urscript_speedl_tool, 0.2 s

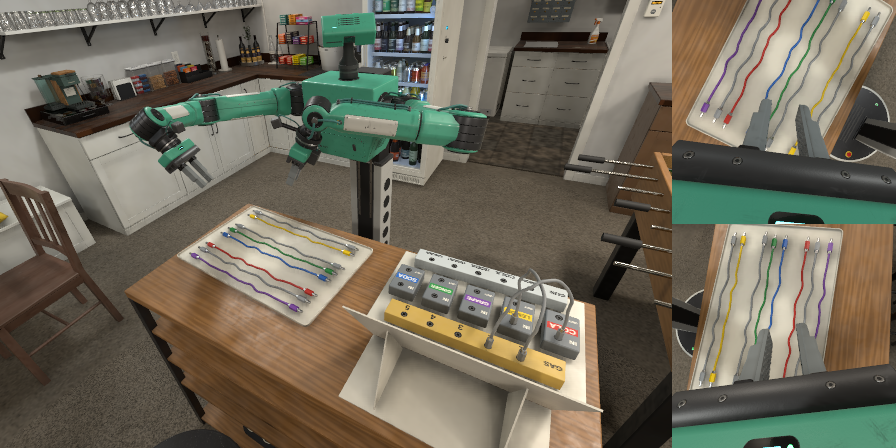R -411 451 897, 59 79 -15, -27 1 -96, 27. L -148 447 877, -42 90 11, 26 1 97, 27. Base. Camera 775, -3 57 82, 100 5 0

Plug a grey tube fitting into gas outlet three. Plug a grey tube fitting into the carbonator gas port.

speedl(in_tool([0.000, 0.000, 0.000, 0.00, 0.00, 0.00]), a=5) # right
rq_move(193) # right
speedl(in_tool([0.000, 0.000, 0.000, 0.00, 0.00, 0.00]), a=5) # left
rq_move(193) # left
set_base([0.004, -0.052, -0.01])
